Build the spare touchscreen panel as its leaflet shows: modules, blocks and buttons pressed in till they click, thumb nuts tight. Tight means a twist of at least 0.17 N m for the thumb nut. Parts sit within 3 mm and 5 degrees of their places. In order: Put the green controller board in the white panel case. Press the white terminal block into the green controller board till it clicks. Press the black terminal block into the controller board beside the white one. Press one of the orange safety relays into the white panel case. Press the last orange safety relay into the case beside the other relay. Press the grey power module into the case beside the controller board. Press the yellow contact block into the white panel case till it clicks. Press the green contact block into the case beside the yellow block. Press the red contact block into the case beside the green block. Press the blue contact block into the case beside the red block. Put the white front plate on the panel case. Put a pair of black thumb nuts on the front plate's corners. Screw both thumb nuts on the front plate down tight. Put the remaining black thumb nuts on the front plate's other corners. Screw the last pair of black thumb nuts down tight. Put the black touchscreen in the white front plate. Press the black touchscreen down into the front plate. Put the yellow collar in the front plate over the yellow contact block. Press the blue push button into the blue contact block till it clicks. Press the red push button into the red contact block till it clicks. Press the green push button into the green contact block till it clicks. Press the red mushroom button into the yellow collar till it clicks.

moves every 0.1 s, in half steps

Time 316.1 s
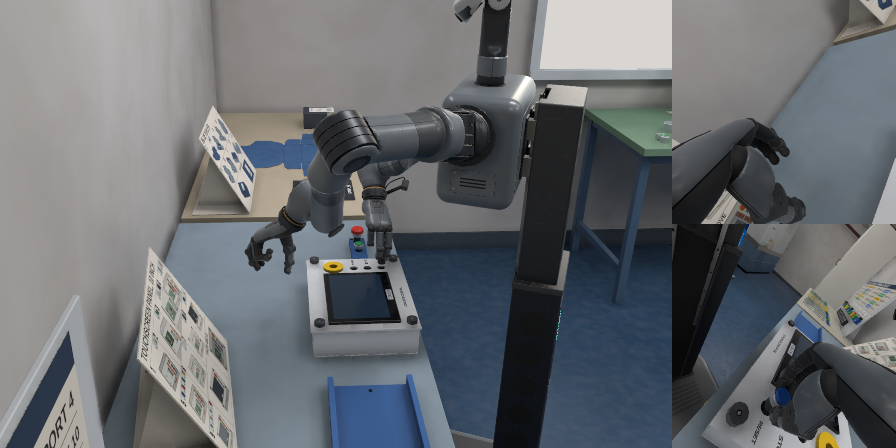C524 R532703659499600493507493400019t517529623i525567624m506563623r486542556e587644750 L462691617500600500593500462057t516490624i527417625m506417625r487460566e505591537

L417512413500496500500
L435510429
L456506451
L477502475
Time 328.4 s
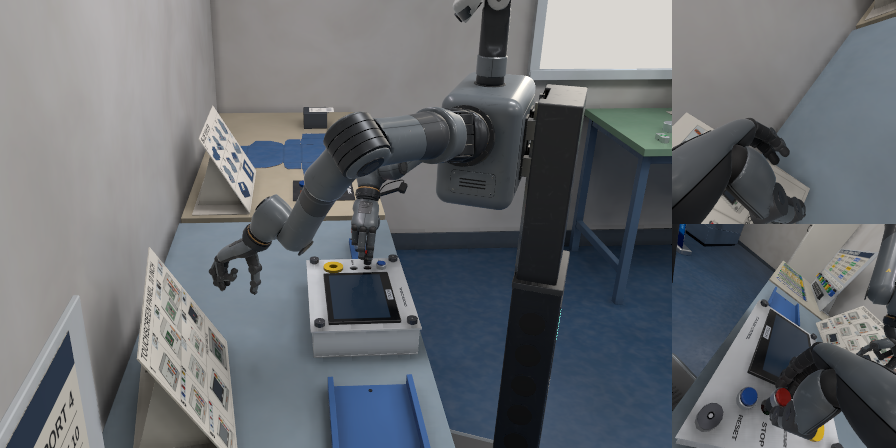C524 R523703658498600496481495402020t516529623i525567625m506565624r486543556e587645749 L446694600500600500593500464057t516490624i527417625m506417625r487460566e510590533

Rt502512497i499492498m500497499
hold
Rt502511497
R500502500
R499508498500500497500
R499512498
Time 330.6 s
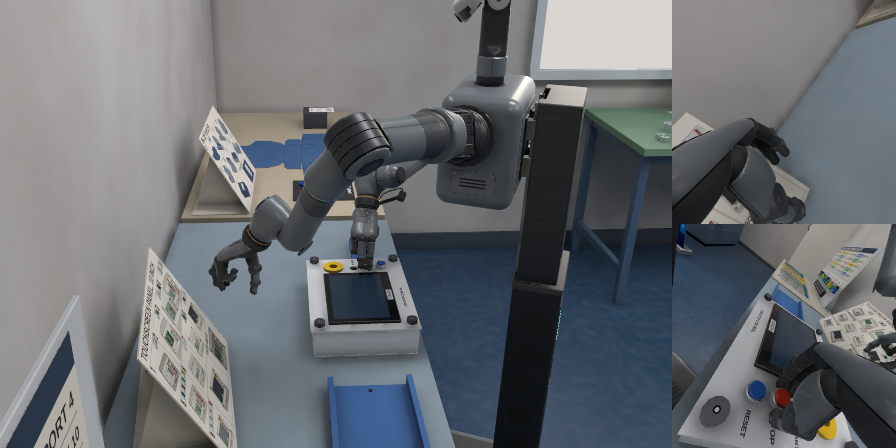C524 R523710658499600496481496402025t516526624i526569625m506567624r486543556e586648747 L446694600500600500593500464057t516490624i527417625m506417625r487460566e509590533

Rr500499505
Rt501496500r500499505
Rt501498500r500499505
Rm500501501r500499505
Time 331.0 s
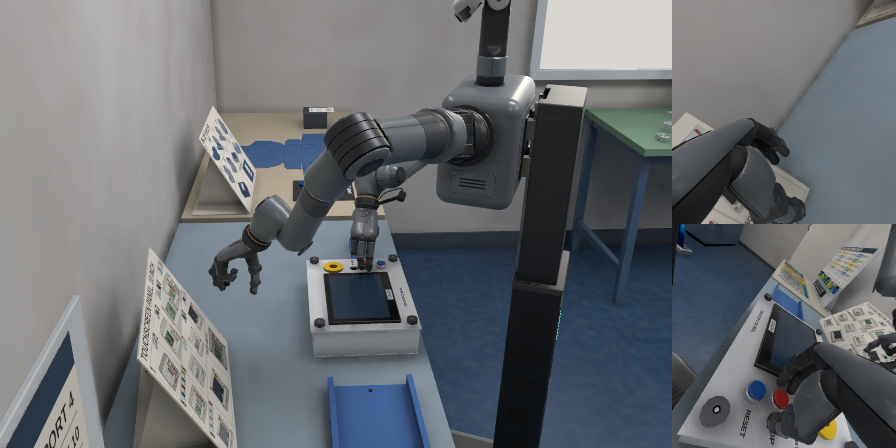C524 R523710658499600496481496402035t517521624i526573625m506572624r487542562e586648747 L446694600500600500593500464057t516490624i527417625m506417625r487460566e509590533

Rr500499504
R500498500r500499503
R500488500503500500500
R500478500504500499500t500503500i500496500m500497500
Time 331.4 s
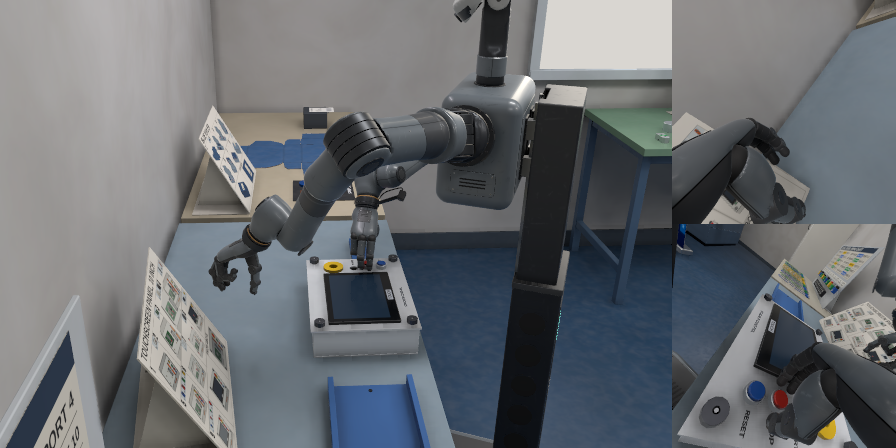C524 R523708658499600496481496402036t517521624i526574625m506573625r487540566e586647748 L446694600500600500593500464057t516490624i527417625m506417625r487460566e509590533

R499474496506500498500t500505500i499494500m500494500
R498478494506500498500i499494500
R499486496t500504500i499494500m500494500
Rt500504500i499494500m500494500
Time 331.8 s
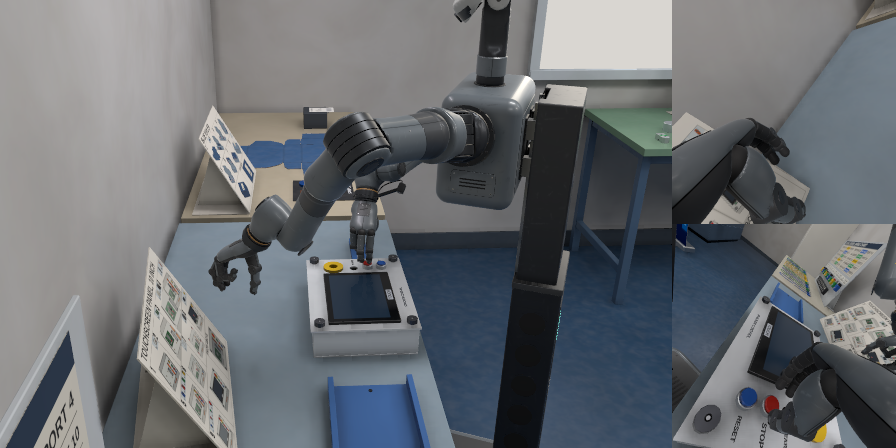C524 R523704658500600500481500402024t517526624i525567625m506567625r487540566e584647748 L446694600500600500593500464057t516490624i527417625m506417625r487460566e509590533

R501500502t500504500i499494500m500494500
Rt500504500i499493500m500494500
R500504500t500504500i499493500m500494500
R500508500t500505500i499493500m500494500
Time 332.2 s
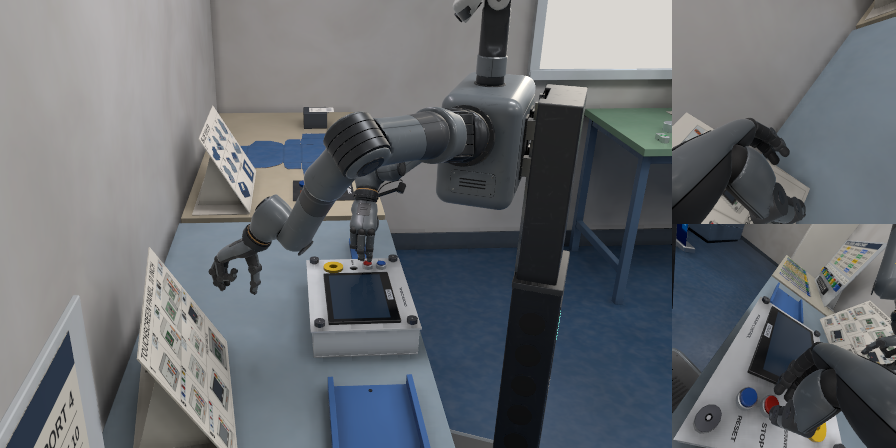C524 R523704658500600500481500402012t517530624i525559625m506559625r487540566e584647748 L446694600500600500593500464057t516490624i527417625m506417625r487460566e509590533

R500512500t500505500i499493499m500494499
R500514500t500505500m500494499
R500516500t500505500
R500516500t500505500
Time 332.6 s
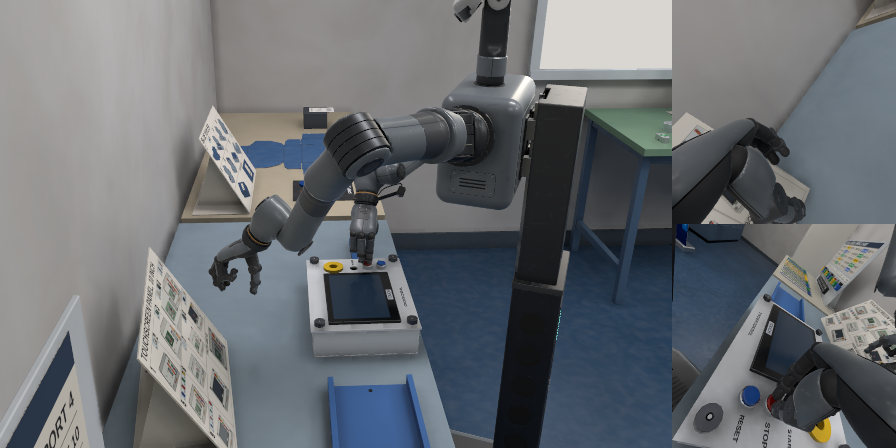C524 R523707657500600500481500402000t517536624i524552624m506552624r487540566e584648747 L446694600500600500593500464057t516490624i527417625m506417625r487460566e509590533

R500518503t500505500
R501520504t500508497i500499499m500498499
R501522504i500499500r500500499
R501520504r500500498
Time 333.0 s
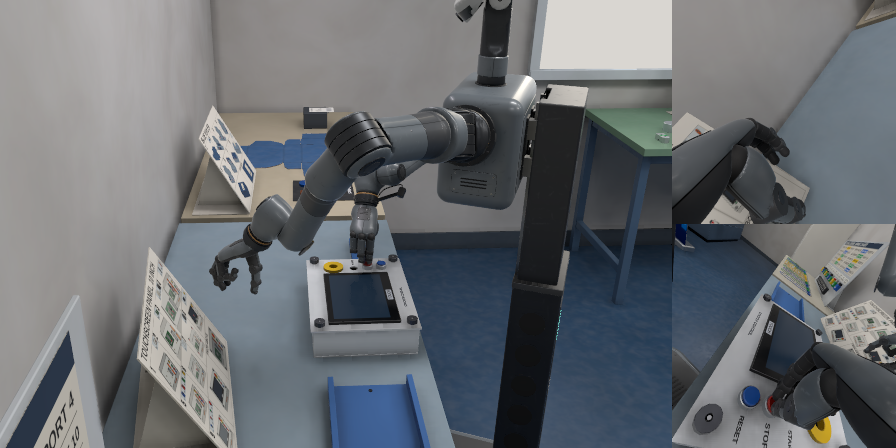C524 R523707657499600499481499402000t517536624i524550624m506550623r487540566e584648747 L446694600500600500593500464057t516490624i527417625m506417625r487460566e509590533

R501512504
R501502504
R501494504
R501486502r500500499
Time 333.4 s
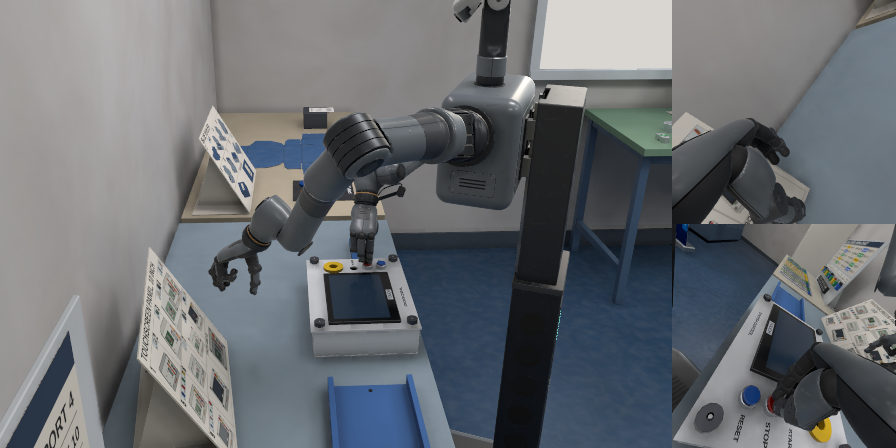C524 R523706658500600500481500402000t516539623i524551624m506550623r487540565e584647747 L446694600500600500593500464057t516490624i527417625m506417625r487460566e509591533

R500486500t501505499i500498499
Rt501506499i500497499m500499500
Rt501507498m500498499
Rt501509497i500496498m500497499r500501499 L500500500
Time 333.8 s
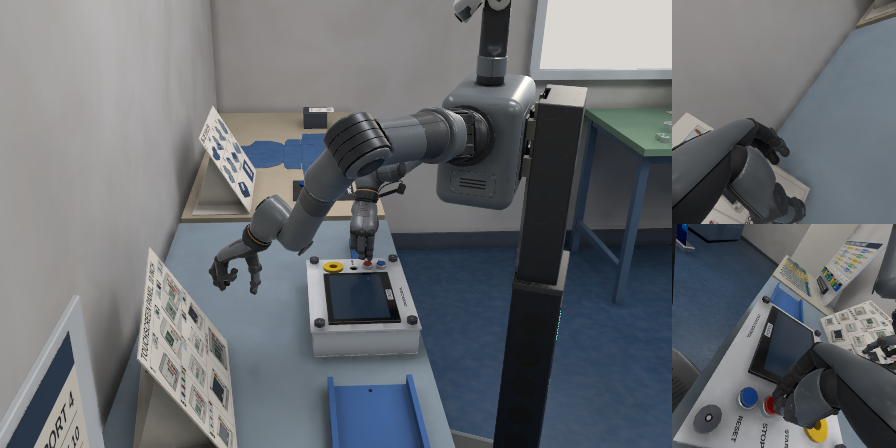C524 R523705658500600500481500402000t516540623i524551624m506550623r487540564e584647748 L446694600500600500593500464057t516490624i527417625m506417625r487460566e510590533

R500498500t502510497i500494498
R501482502t502510497m500496499
R501470507t501508498i500495499m500497499r500500497
R497488547500504500500t501502499i500498499m500499500r500500497
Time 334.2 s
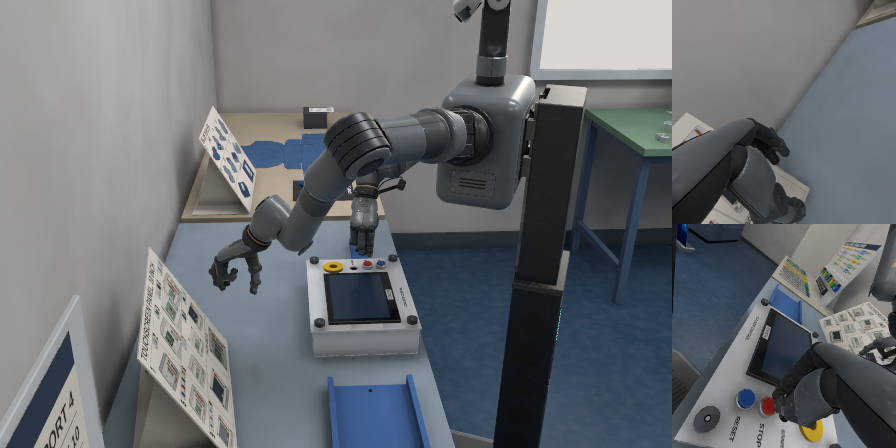C524 R523701658500600500481500402000t516541623i524551625m506549624r487541562e584645749 L446694600500600500593500464057t516490624i527417625m506417625r487460566e510590533

R494514589500508500500t501502499m500501500
R494528612500514500500t500495500i501506501m500507501r500500501 L500500503
R494528614500518500500t500485501i501516502m500518502r500499504
R494528612500518500500t500478501i502523501m500521501r500500506
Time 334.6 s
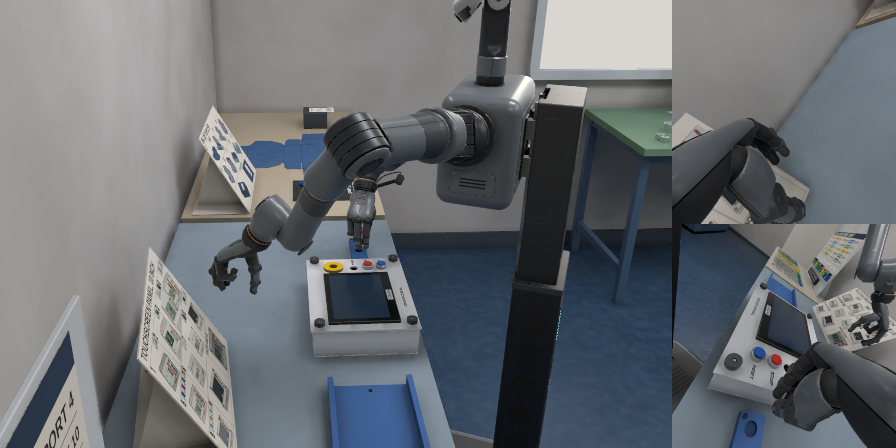C524 R521706680500600500471500404005t516535623i524557626m506557625r487541562e595635756 L446694600500600500593500464057t516490624i527417625m506417625r487460566e509590533

R493528610500520500500t500481500i502517499m500520499r500499505
R492528609500520500500i501512498m500512499r500500503 L500500497
R492526606500518500500
R494522586i500503500
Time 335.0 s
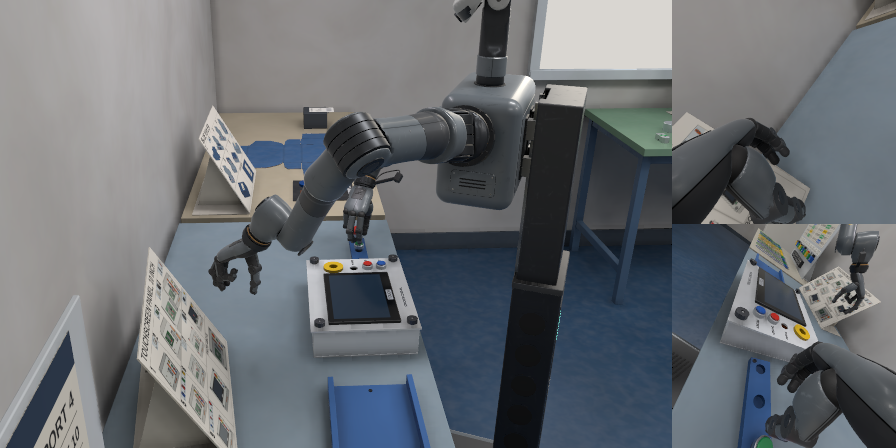C524 R520712704500600499457499409042t516517623i526576624m506576624r487540567e602628758 L446694600500600500593500464057t516490624i527417625m506417625r487460566e510590533

R496514561
R497508531
hold
hold
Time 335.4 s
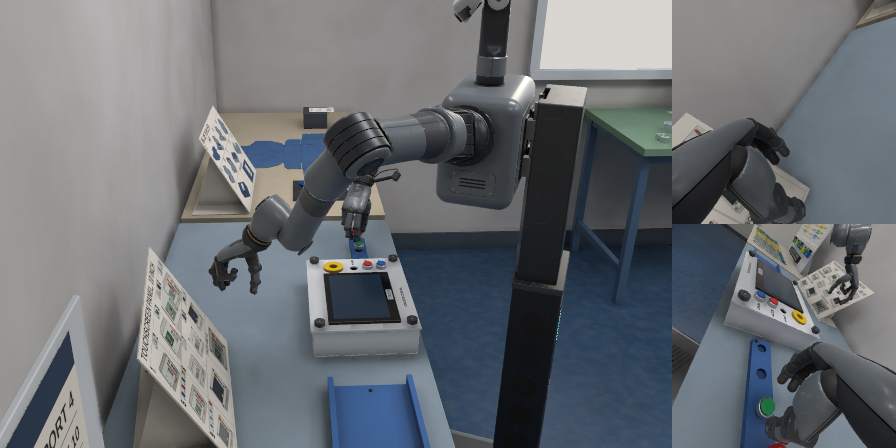C524 R519714713500600499457499410044t516516623i526577625m506577624r487540567e603627759 L446694600500600500593500464057t516490624i527417625m506417625r487460566e510590533

R502498499
R502502499
R500516500
R500528500
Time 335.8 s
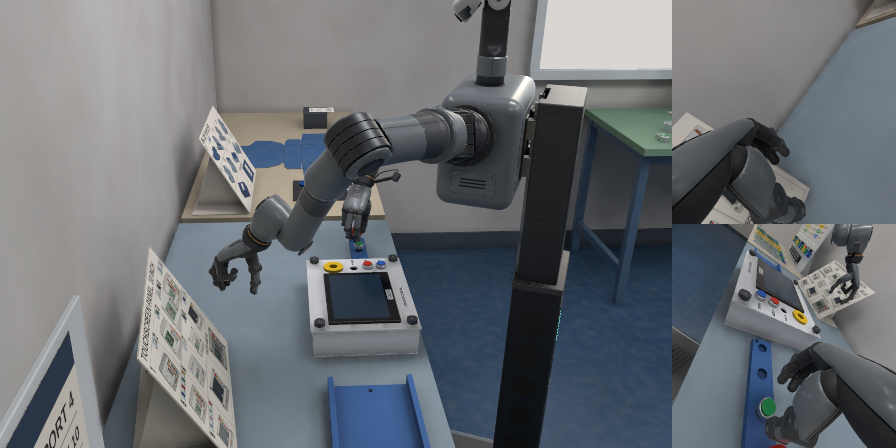C524 R519715713500600500457500410044t516516623i526577625m506577624r487540567e603628758 L446694600500600500593500464057t516490624i527417625m506417625r487460566e510590533

R500532500
R503532500t500503500i500497500m500498500
R503528500t500509500i499492500m500492500
R502518499t500512500i499488500m500488500
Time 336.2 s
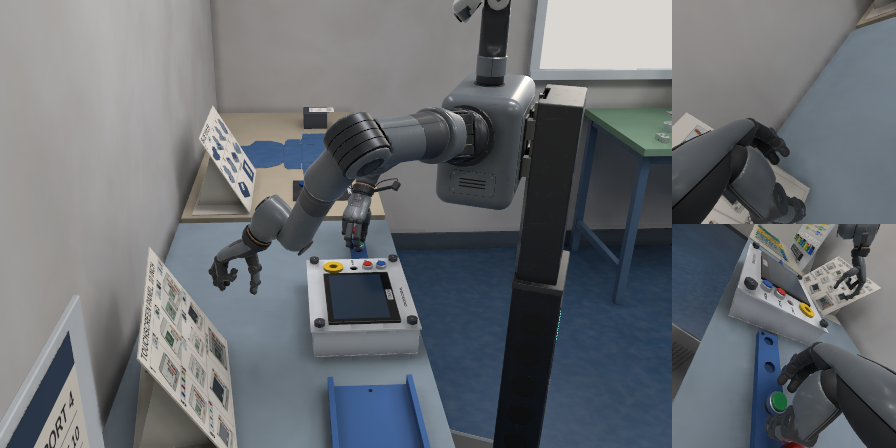C524 R519722713500600500457500410038t516519623i526574625m506574624r487540567e602632757 L446694600500600500593500464057t516490624i527417625m506417625r487460566e510590533

R500508500t500505500i500495500m500495500
R500502500t501509498i500495499m500496499r500500499
Rt503522493i499489497m500491496r500500497
Rt504536485i498481494m500483493
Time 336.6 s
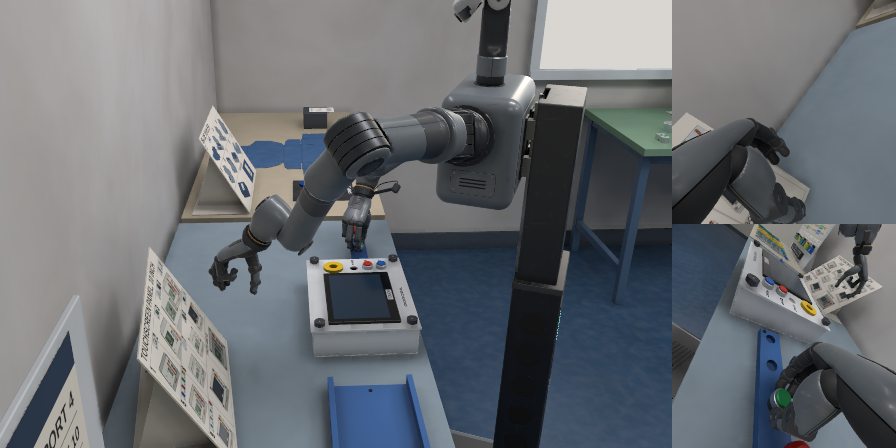C524 R519723713500600500457500410021t517529622i525567624m506566624r487540566e602633757 L446694600500600500593500464057t516490624i527417625m506417625r487460566e510590533

Rt505535484i498480493m500484493r500500497
Rt504533486m500485494r500500497
Rt504526491i499485495m500488496r500500497
Rt503520494i499488496m500491497r500500497
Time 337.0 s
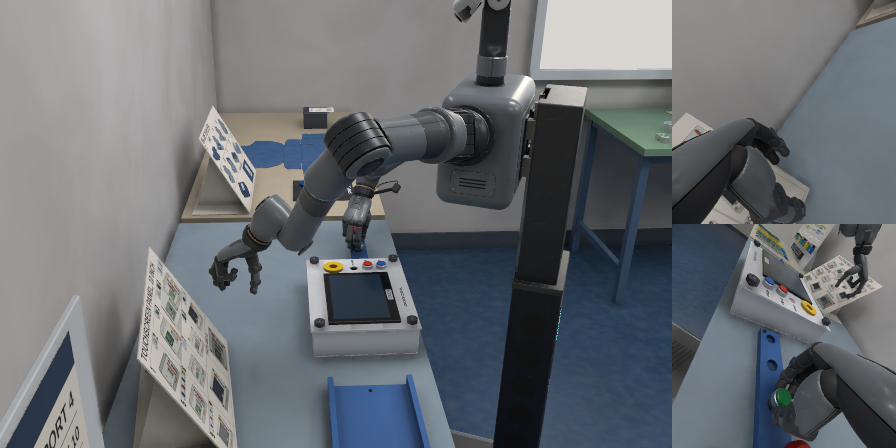C524 R519723713500600500457500410019t515530622i525566624m506565624r487540562e602632757 L446694600500600500593500464057t516490624i527417625m506417625r487460566e510590533

R499492498t504518495i499489497m500492497r500500497
R500482500t504515496i499491498m500494498
R500468500t503514496i499492498m500495498r500501497
R502460499502502499500t502513497i499493498
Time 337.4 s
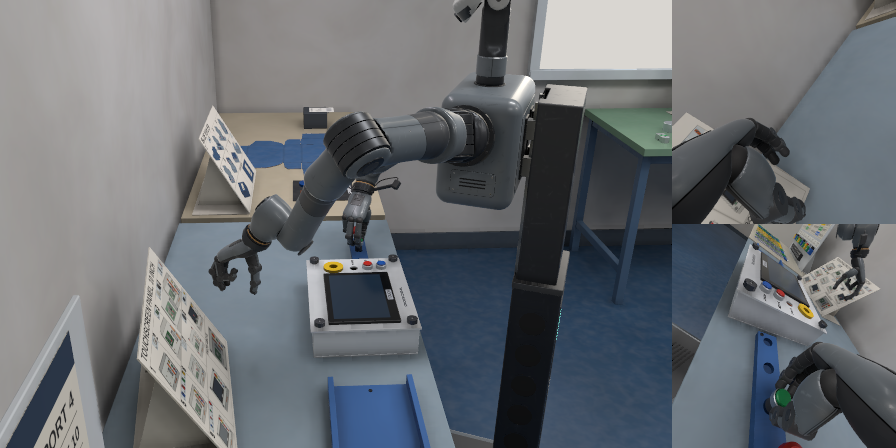C524 R519719712500600500457500410020t517529623i525566625m506565624r487541558e602630758 L446694600500600500593500464057t516490624i527417625m506417625r487460566e510590533

R502472499t502512497m500496499
R500490500500500500500r500501499
Rr500502499
Rt502512497 L500500503
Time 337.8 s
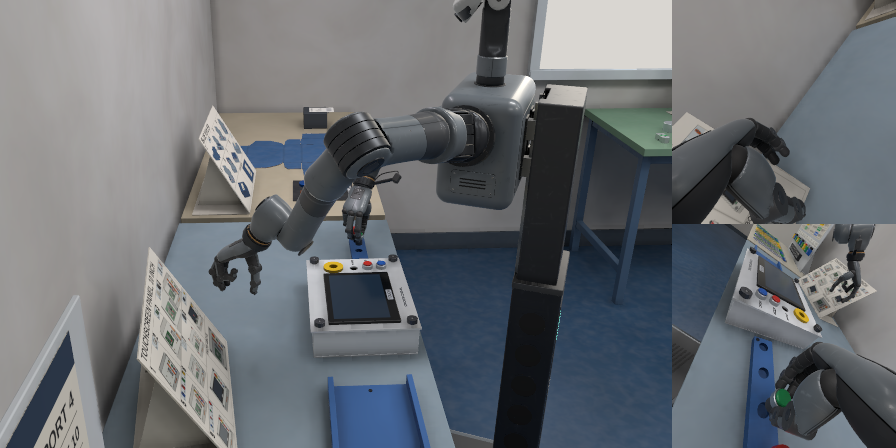C524 R519716712500600500456500410020t517529623i525566625m506565624r486542556e603628758 L446694600500600500593500464057t516490624i527417625m506417625r487460566e510590533

R500500497
R499490477
R496478451500498500500
R493464423498486501500
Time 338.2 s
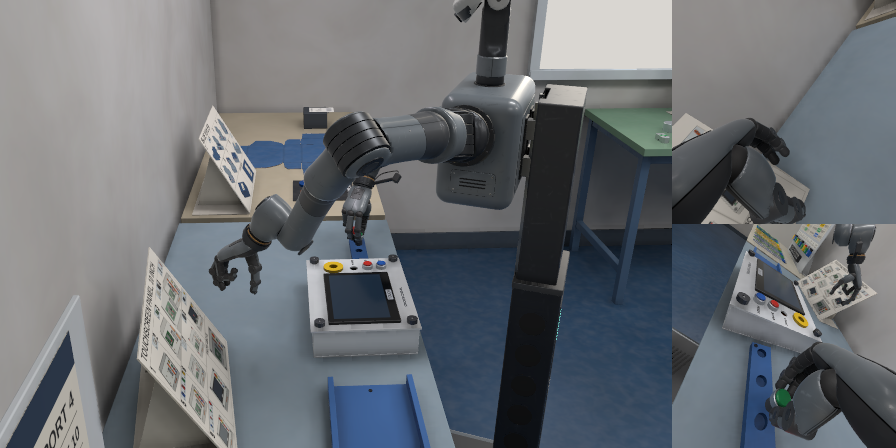C524 R519714707500600500457500410020t517529623i525566625m506565624r486543556e602629758 L446694600500600500593500464057t516490624i527417625m506417625r487460566e509590533

R490454401498474501500
R490452391500468503500 L500500497
R488450390498464504500
R490450391497464503500
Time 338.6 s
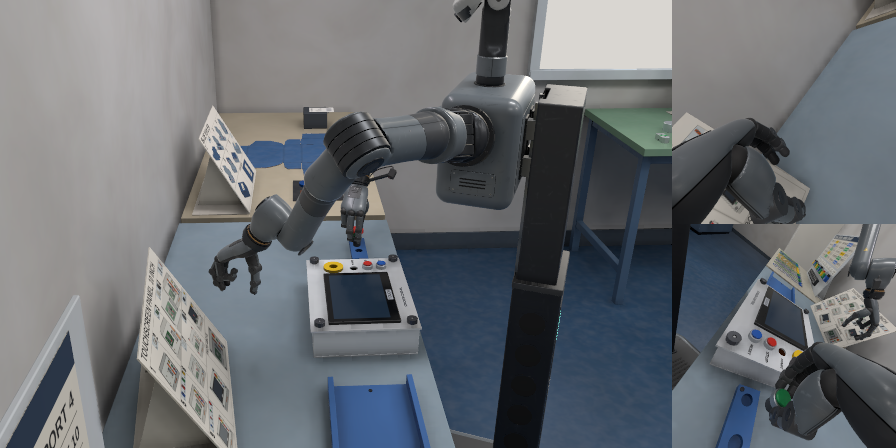C524 R517703684498600499479499402020t517529623i525566625m506565624r486543556e592634756 L446694600500600500593500464057t516490624i527417625m506417625r487460566e510590533

R491454393498464501500
R489474394498466501500
R490496401496470501500
R493524435497482500500t501513496i499492498m500495498
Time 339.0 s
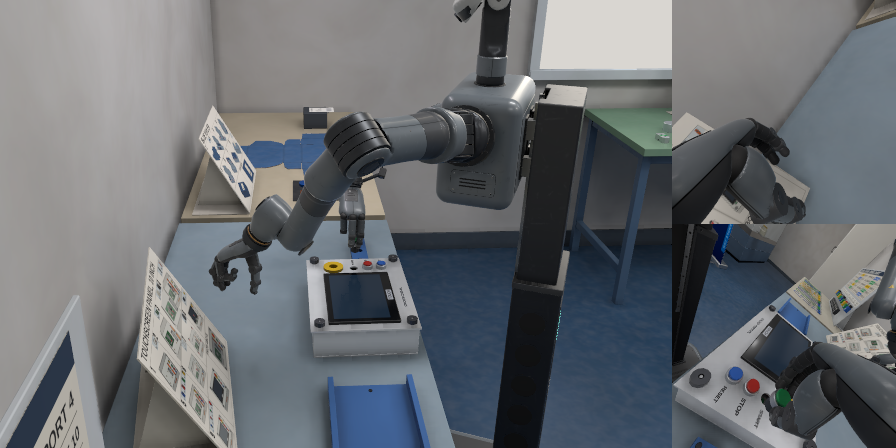C524 R514697661497600497505497400020t517529623i525566625m506565624r486543556e575641748 L446694600500600500593500464057t516490624i527417625m506417625r487460566e510590533

R497544474t501515495i499491497m500494497
R502532496t502517494i499490497m500493497
Rt502515496i499491498m500494498 L501498504
hold
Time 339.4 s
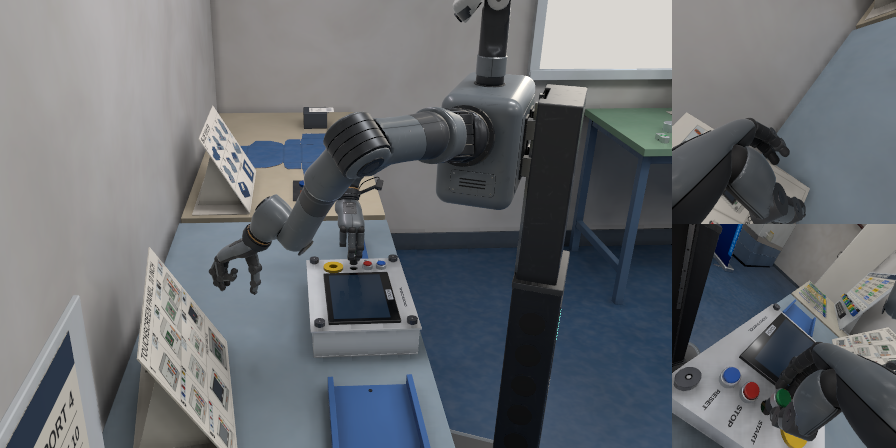C524 R514703658498600497507497400020t516529623i525566624m506565624r486543556e573645745 L446694600500600500593500464057t516490624i527417625m506417625r487460566e509590533

R500500500
L499500496
Rt502514496i499492497 L500500497
R500504500t502513496m500495498
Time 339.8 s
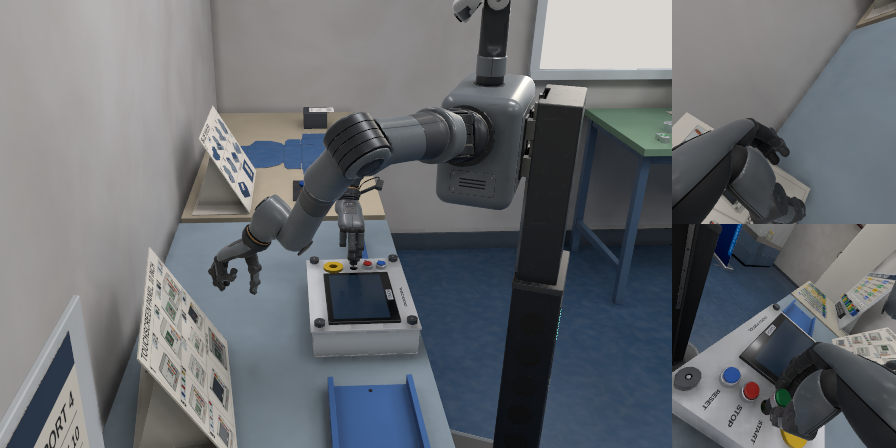C524 R514703658498600496507497400020t516529623i525566625m506565624r486543556e573645745 L446694600500600500593500464057t516490624i527417625m506417625r487460566e510590533

R499510498497500497500t502512497i499493498
R499512498499500496500t502513496
R497512500500500497500t502514496i499492498
R499510498
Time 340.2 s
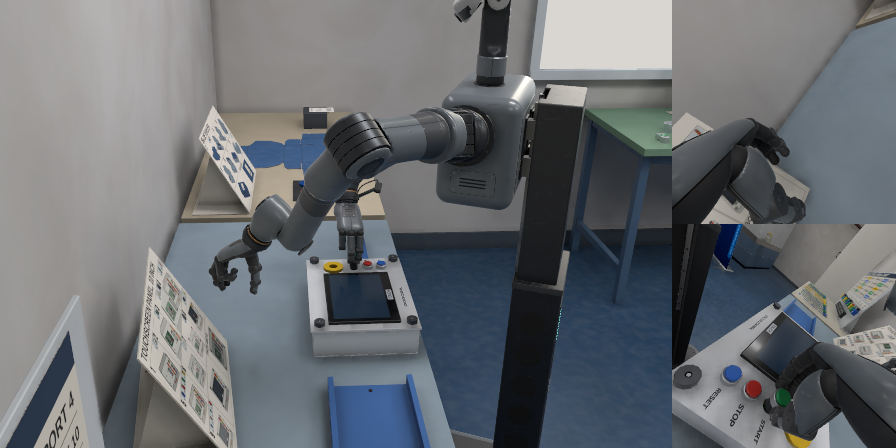C524 R514706658500600496507496400020t516529623i525566625m506565624r486543556e572646744 L446694600500600500593500464057t516490624i527417625m506417625r487460566e510590533

R502510499
R501508502
R501506502t502516496i499491498m500494498
Rt503519494i499489497m500493497
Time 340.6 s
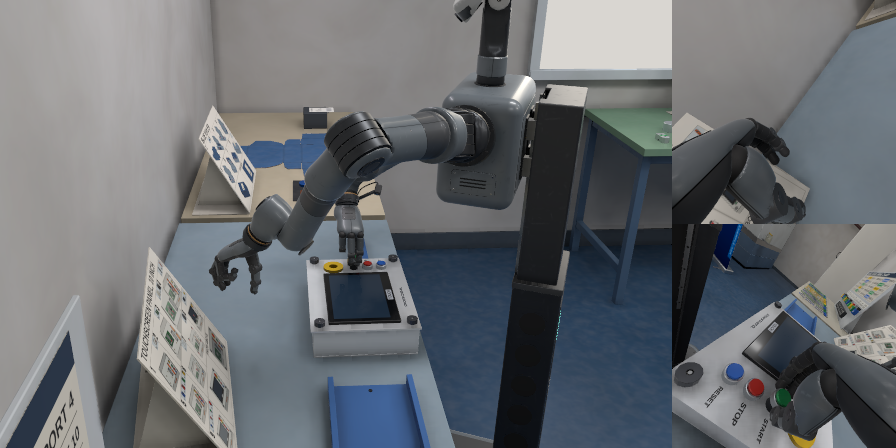C524 R514707658500600496507496400020t516529623i525566625m506565624r486543556e572646744 L446694600500600500593500464057t516490624i527417625m506417625r487460566e510590533

Rt503517495i499490497m500493498
Rt502514496i499491497m500494498
Rm500495498
R500504500t502513496i499492498
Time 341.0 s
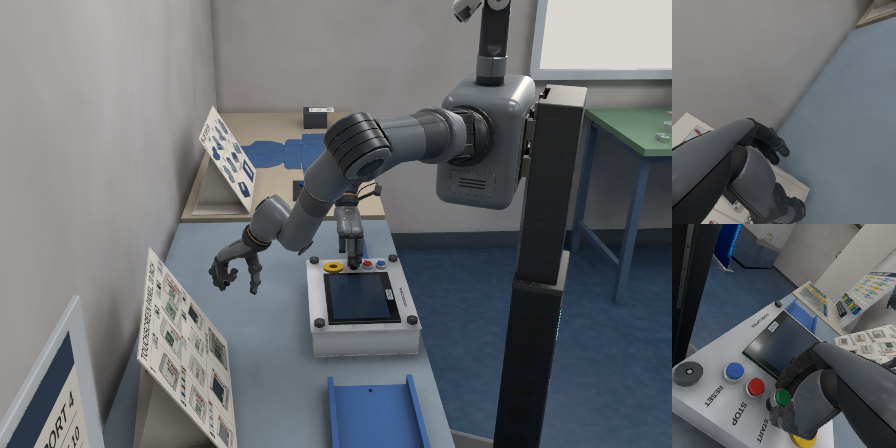C524 R514707657500600496507496400020t517529623i525566624m506565624r486543556e572646744 L446694600500600500593500464057t516490624i527417625m506417625r487460566e510590533

R500516500
R500518500t501507498i500496499m500497499
Rt500501500i500499500m500500501
Rt500499500i500501500m500501500
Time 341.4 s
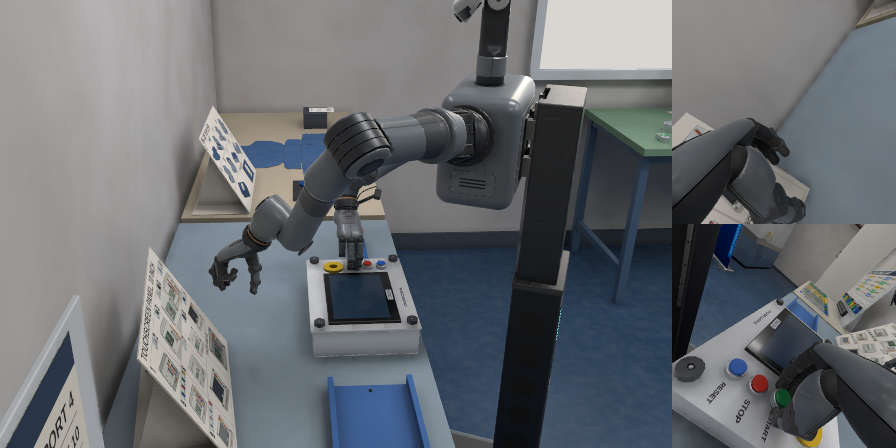C524 R514710657500600496507496400021t516528623i525567625m506565624r486543556e572647743 L446694600500600500593500464057t516490624i527417625m506417625r487460566e510590533

Rt500499500i500502500m500502500
Rt500498500i500502500m500502500
Rt500498500i500503500m500503500
Rt500494500i500505500m500505500r500498504
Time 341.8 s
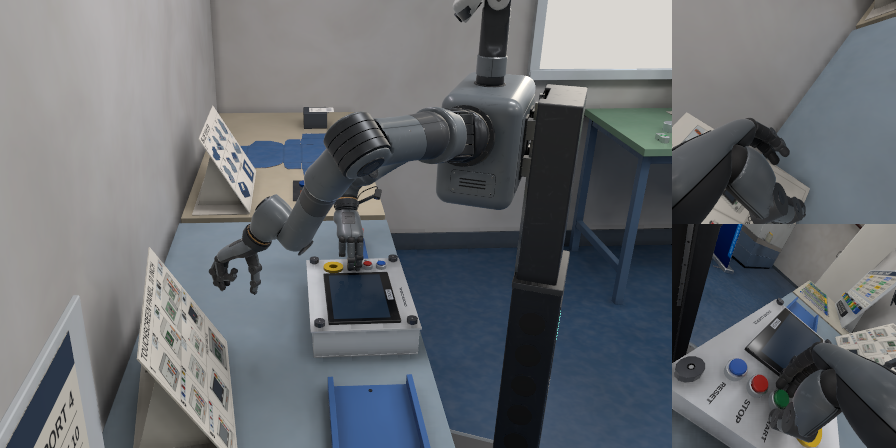C524 R514710657500600496507496400026t516526623i526569625m506568624r486543556e573647743 L446694600500600500593500464057t516490624i527417625m506417625r487460566e510590533

Ri500504500r500499505
Rm500503500r500499505
Rr500499506
hold
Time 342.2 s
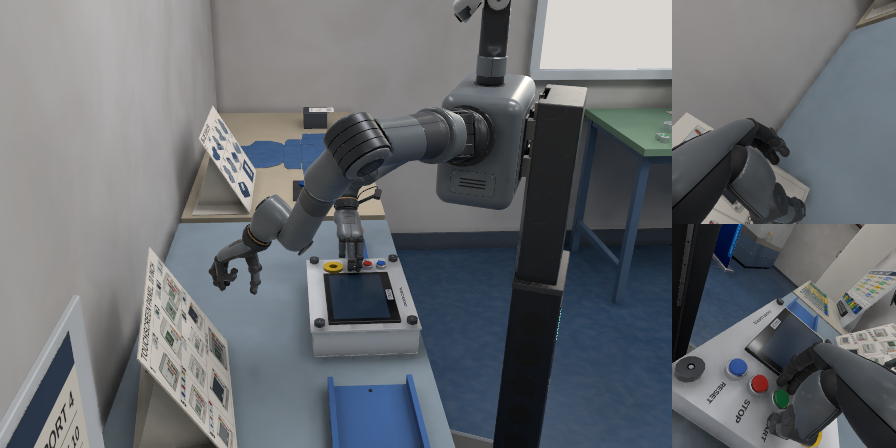C524 R514710657500600496507496400035t516521623i526573625m506572624r487541562e573647743 L446694600500600500593500464057t516490624i527417625m506417625r487460566e510590533

Rr500499504
R500494500m500501500e495492504
R500482500503500500500
R500476497506500500500t501504500i500495500m500496500r500500501
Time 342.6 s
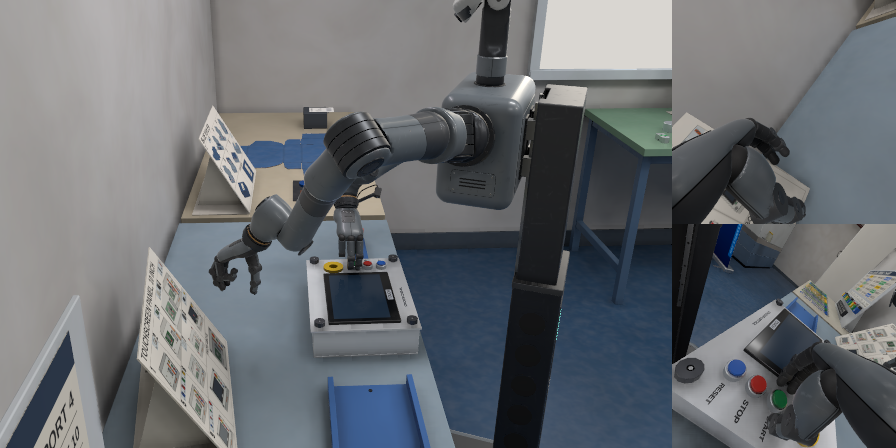C524 R514708658500600497507497400036t516521623i526573625m506573624r487540566e572646744 L446694600500600500593500464057t516490624i527417625m506417625r487460566e510590533

R499474496506500500500
R500480497504500499500t500504500i500495500
R502490499t500503500i499495500m500496500
R500498500t500503501i500495500m500496501
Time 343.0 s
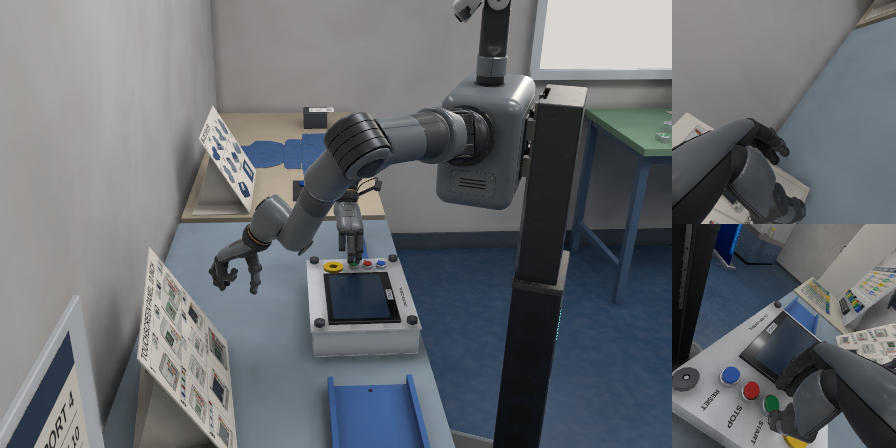C524 R514704657500600500507500400026t517525623i525567625m506568624r487541567e570644744 L446694600500600500593500464057t516490624i527417625m506417625r487460566e510590533

Ri499495500m500496501
R500502500t500504500i499494500m500495500
R502506499t500506500i499494500m500494500
R502510499t500506500i499494500m500494500
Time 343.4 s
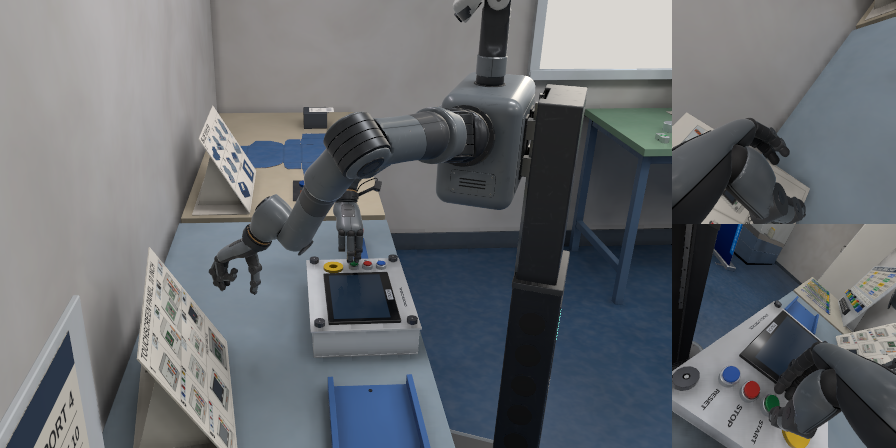C524 R514705657500600500507500400015t517529624i525560625m506562625r487541567e570644744 L446694600500600500593500464057t516490624i527417625m506417625r487460566e510590533

R500512500t500505500i499494500m500494500
R500514500t500505500i499494500m500494500
R500516500t500506500i500495500m500494500
R500516503t500506500i500499500m500495500
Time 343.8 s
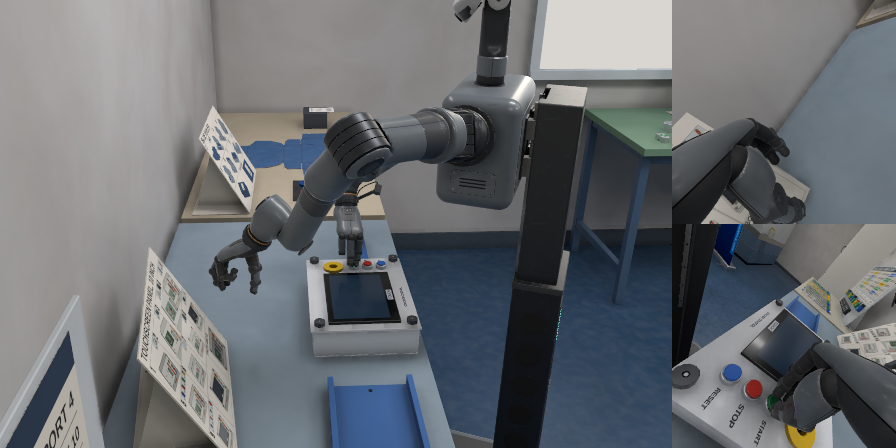C524 R514707657500600499507499400003t517535624i524554625m506555625r487541567e570645743 L446694600500600500593500464057t516490624i527417625m506417625r487460566e510590533

R498520504t500507499i500500499m500499499
R500520506t501509497i500494498m500495497
R500520506t503524490i499486495m500488493r500500497
R500516506t505536481i498479491m500481489
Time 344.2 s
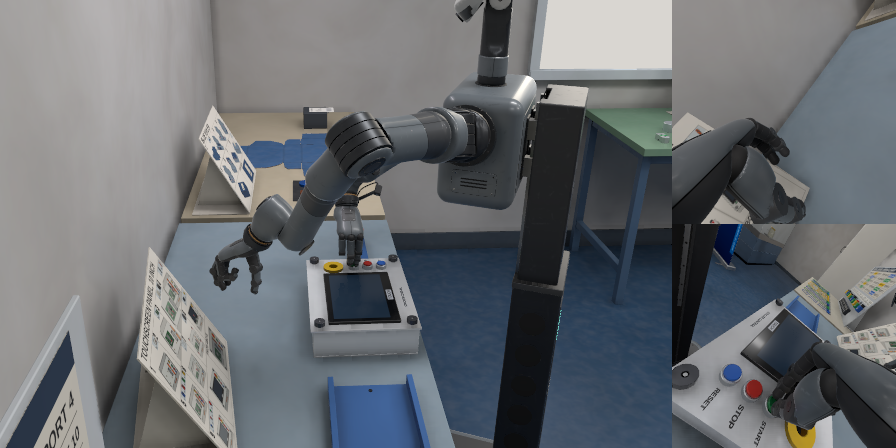C524 R514707656499600499507499400001t517536624i524553625m506554625r487541566e570646743 L446694600500600500593500464057t516490624i527417625m506417625r487460566e510590533

R500506506t506541477i498477489m500480488r500500497
R500496506r500500497
R500488506r500500497
R500484506r500500497
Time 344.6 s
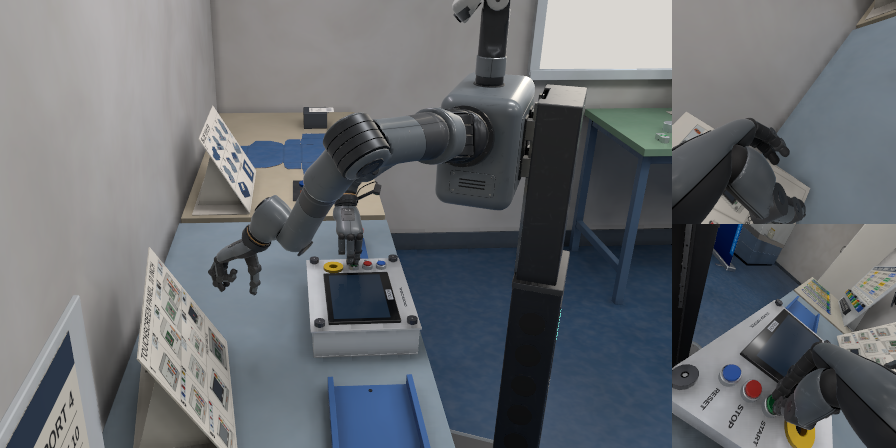C524 R513706657500600500507500400000t515544621i524550624m506549623r487541562e570645744 L446694600500600500593500464057t516490624i527417625m506417625r487460566e510591533

Rt507533481i498481490m500485491r500500497 L503498503
hold
Rm500485490r500501497
Rm500484490 L499502498
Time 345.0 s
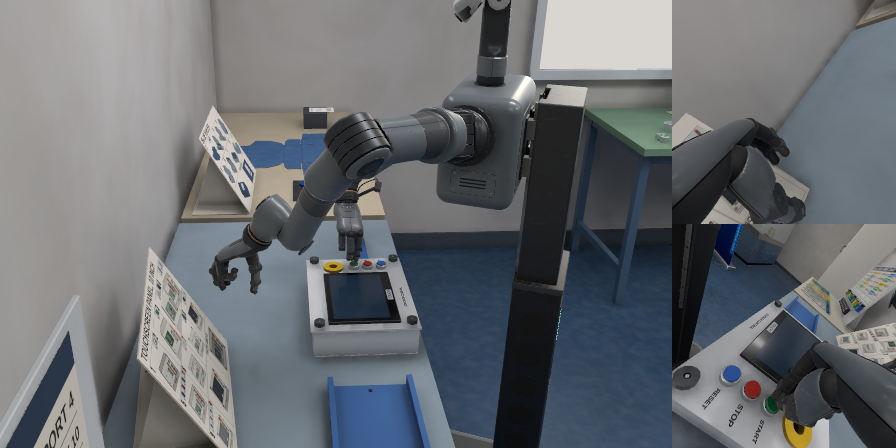C524 R514705657500600500507500400000t515545621i524550625m506549623r487541559e570645744 L446694600500600500593500464057t516490624i527417625m506417625r487460566e509590533

R502490499
R502472499r500501499
R502472527500502500500t506530483i499482490m500486491r500501498 L502498499
R505494577500508500500t504523488i499486493m500490494r500501498
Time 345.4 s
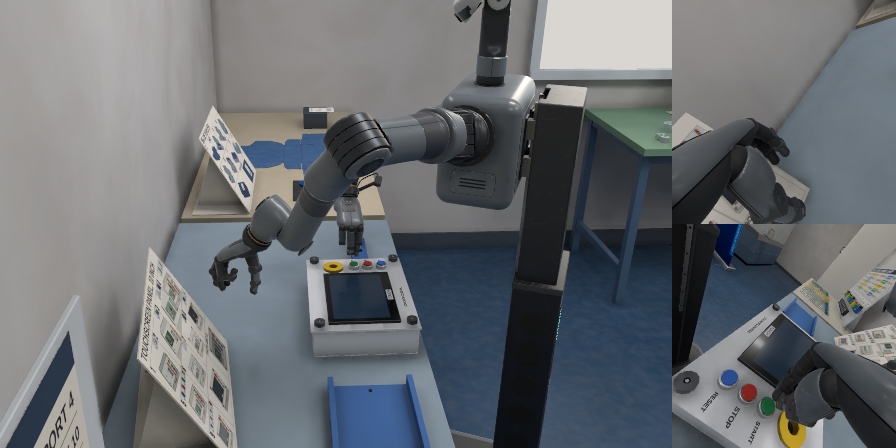C524 R514701659500600500506500400000t515545621i524550625m506548623r486542557e571642746 L446694600500600500593500464057t516490624i527417625m506417625r487460566e510590533

R508510609500516500500t503517490i499491495m500494496r500500499
R508514619500524500500t501496499i501508501m500510501r500498504
R510516617500530500500t501473501i502524502m500529503r500498508 L501500504
R510516617500532500500t500464502i503530502m500533503
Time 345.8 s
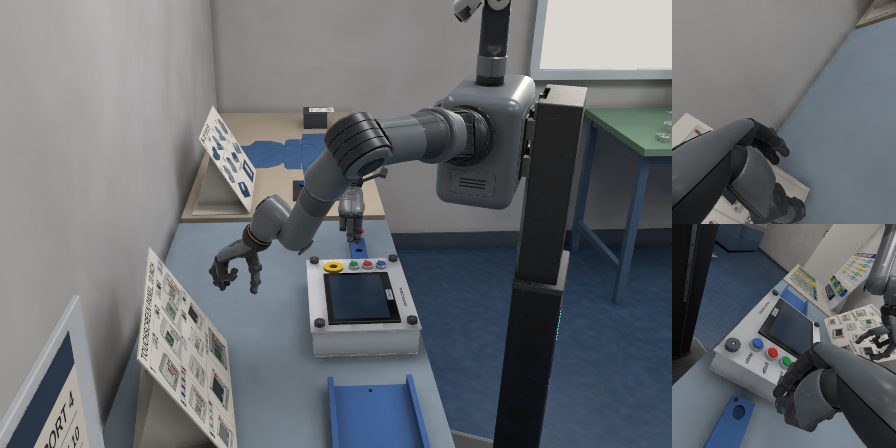C524 R516704684500600500489500401004t516539621i525560625m506560625r487541559e588635755 L446694600500600500593500464057t516490624i527417625m506417625r487460566e509591533

R508514616500532500500t500470502i502522500m500524501r500499506 L500500497
R507514614500532500500t500486500i501512499r500500505
R507516617500532500500r500500503e547458513
R508516616500528500500i500502499e537458510
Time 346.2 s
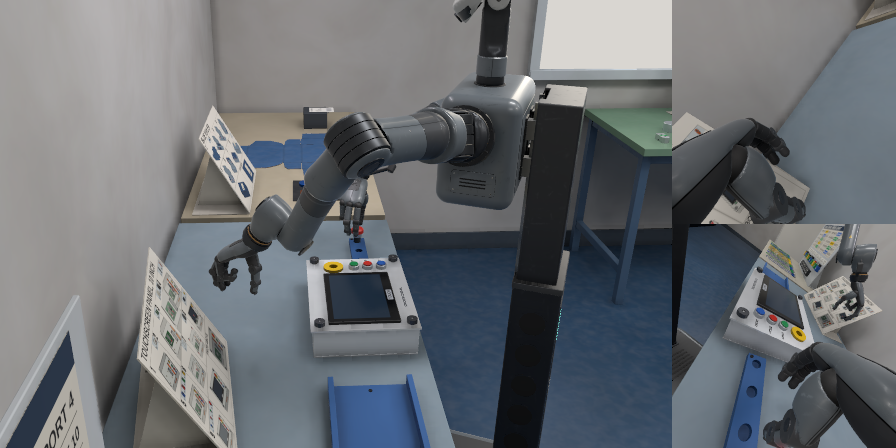C524 R517707710500600499465499406056t516511623i527583626m506583626r487540566e601625759 L446694600500600500593500464057t516490624i527417625m506417625r487460566e510590533

R508512603502520499500m500500499e528474505
R506508579502510499500t501500501i500499500e514490501
R503506547m500499500e506494500
R500502518t500501501i500499500m500499500
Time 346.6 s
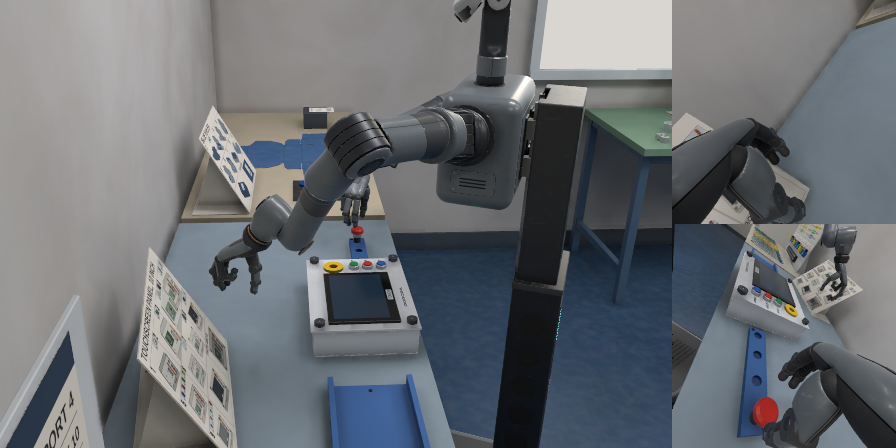C524 R518709728500600500456500410056t517510623i527583625m506583625r487540566e605622760 L446694600500600500593500464057t516490624i527417625m506417625r487460566e510590533

hold
Rt500501500
hold
R500508500
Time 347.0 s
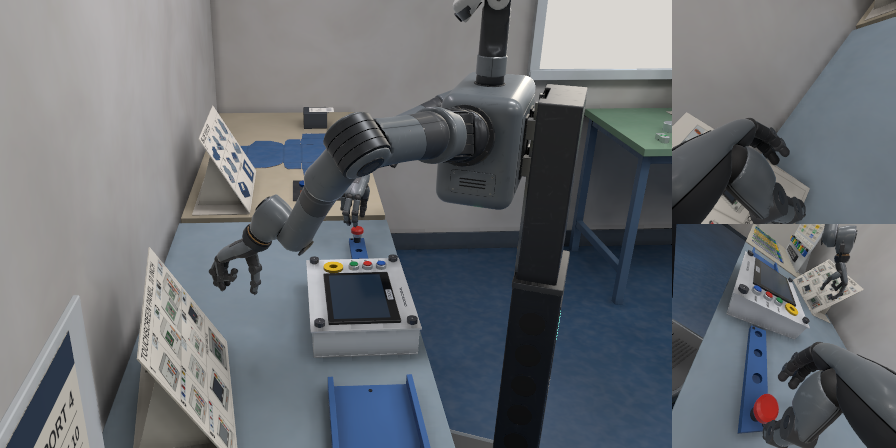C524 R518709728500600500456500410054t517511624i527582625m506582625r487540566e605622760 L446694600500600500593500464057t516490624i527417625m506417625r487460566e510590533

R500522500
R500532500
R502534499
R503530500t500505500i500495500m500494500
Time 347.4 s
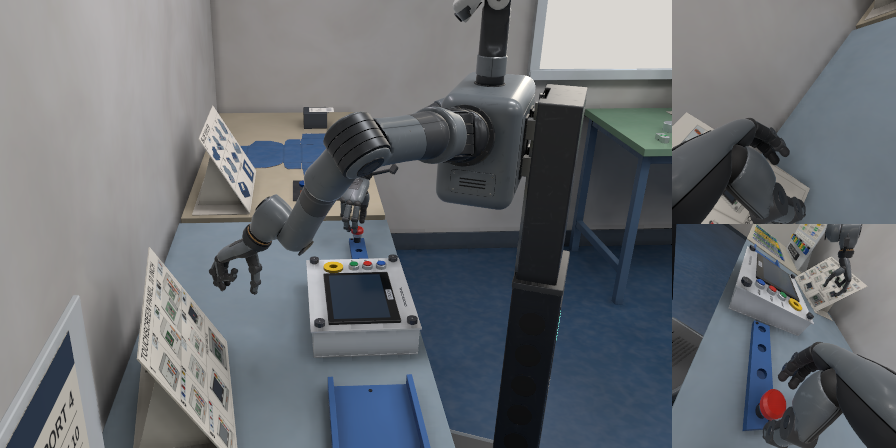C524 R518715728500600500456500410054t517511624i527582625m506582625r487540566e604626759 L446694600500600500593500464057t516490624i527417625m506417625r487460566e510590533

R502522499t500511500i499489500m500488500
R500514500t500512500i499488500m500488500
Rt500509500i499494500m500494500
Rt500503500i500496500m500497500
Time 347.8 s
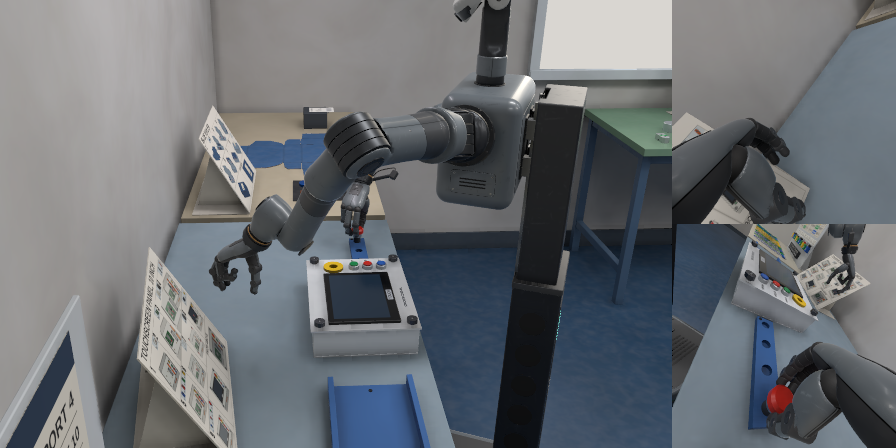C524 R519719728500600500456500410033t517522624i526571625m506571625r487540566e603628758 L446694600500600500593500464057t516490624i527417625m506417625r487460566e510590533

Rt501504499i500495499m500496499
Rt502517495i499489497m500490496r500500497
Rt503527492i499485496m500487495
Rt502523494i499488497m500490496r500500497
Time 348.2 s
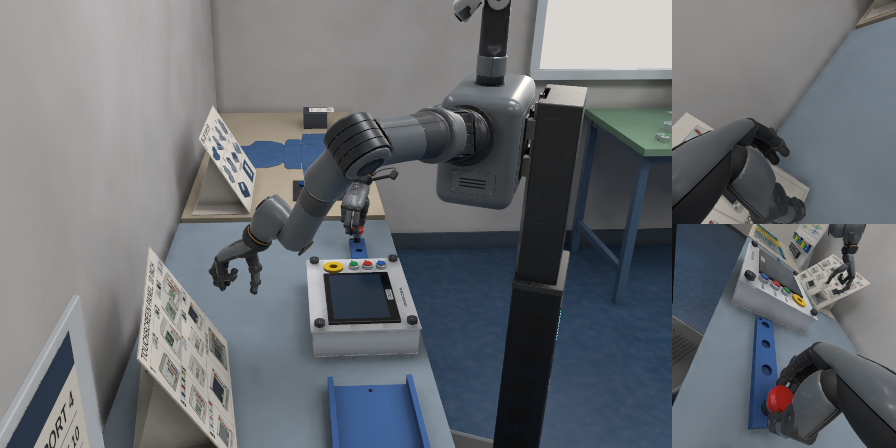C524 R519719728500600500456500410029t517523623i526569625m506568624r487540564e603628758 L446694600500600500593500464057t516490624i527417625m506417625r487460566e510590533

Ri499488497m500489497r500500497
R500496500t502519495m500490497r500500497
R500488500t502517496i499490498m500491498r500500497
R500476500t502515497i499491498m500493498r500500497
